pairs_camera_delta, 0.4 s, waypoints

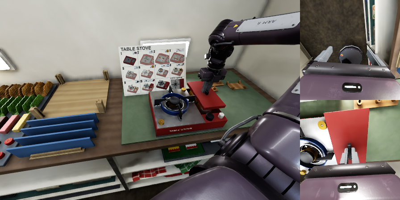R 290 -52 635, 0 73 68, 99 -10 11, 9. L -539 344 183, 0 73 68, 16 -67 72, 110. Base. Head -36 43. Camera 540, 0 -73 -68

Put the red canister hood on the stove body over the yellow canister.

R: position x=+0 y=+11 z=+9 rotation rx=+0.2 ry=+0.0 rz=+0.1 grip=-9 | L: position x=+0 y=+0 z=+0 | base forward=+0 left=+0 turn_left=+0.0
